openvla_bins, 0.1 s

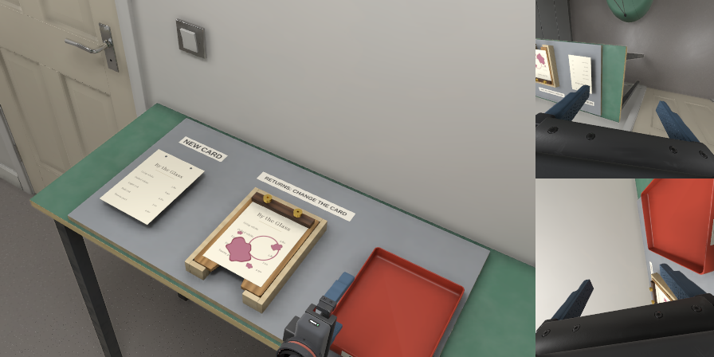R 123 215 993, 54 -46 70, -9 80 59, 110. L -628 -315 1275, 24 82 51, -72 -21 67, 110. Base. Camera 1026, 0 -72 -69

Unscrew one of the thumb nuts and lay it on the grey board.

128 128 128 128 128 128 255 127 131 129 125 130 127 255 128 128 128
